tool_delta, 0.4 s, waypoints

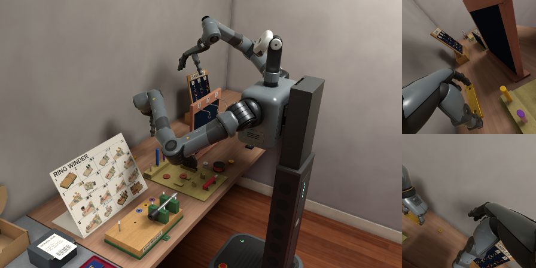R -30 637 1884, 0 100 0, -85 0 52, 96, tips 17 -13 122, 29 106 123, 6 107 125, -18 107 121. L -185 911 1751, 0 100 0, -41 0 -91, 51, tips 17 -1 124, 28 -92 125, 6 -45 63, -14 -43 56. Base. Camera 1069, 2 47 88, 100 -4 0

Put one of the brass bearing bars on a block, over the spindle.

R501499500500500500500t500500500 L566626488500501453485t503477500i498522500m500500500r500500500 B500500500
